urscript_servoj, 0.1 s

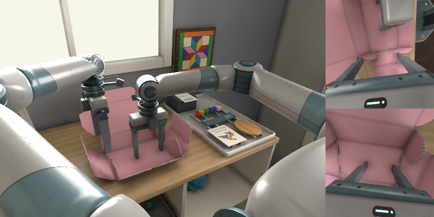R joints 93 12 -95 88 93 -86 77, 612 26 15, 1 0 -100, -1 -100 0, 91. L joints 104 30 -102 84 108 -90 -39, 651 183 91, -12 -1 -99, -99 0 12, 128. Torso joints 519. Base. Camera 12 301 534, 78 -43 -46, -48 -88 1
servoj([1.6312, 0.2009, -1.6565, 1.5347, 1.6245, -1.4966, 1.3376]) # right
rq_move(73) # right
servoj([1.8194, 0.5303, -1.7836, 1.4580, 1.8935, -1.5794, -0.6780]) # left
rq_move(0) # left
set_torso([0.519])
set_base([0.000, 0.000, 0.0000])

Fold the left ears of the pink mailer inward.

servoj([1.6143, 0.2009, -1.6683, 1.5316, 1.6113, -1.4833, 1.3344]) # right
rq_move(72) # right
servoj([1.8377, 0.5777, -1.7957, 1.5897, 1.9230, -1.5686, -0.6035]) # left
set_torso([0.517])
set_base([0.000, 0.000, 0.0005])
